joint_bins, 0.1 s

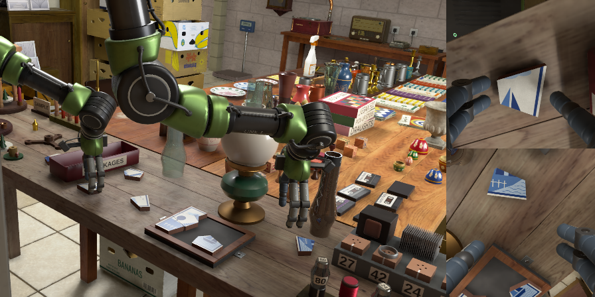R joints 14 5 79 40 -80 93, 505 -256 893, 0 0 -100, -39 -92 0, 78, tips 0 -48 145, 12 47 147, -12 47 147. L joints -29 -30 94 -36 -85 -55, 208 224 809, 0 0 -100, 8 100 0, 64, tips 0 41 146, 12 -40 147, -12 -40 147. Torso joints 816. Base. Camera -172 -964 1380, 53 78 -34, 84 -53 9

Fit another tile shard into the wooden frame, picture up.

128 128 128 128 128 128 160 128 128 128 128 128 128 128 128 128 128 128 127 128 128 129 122 128 128 128 128 128 128 128 128 128 128 128 128 128
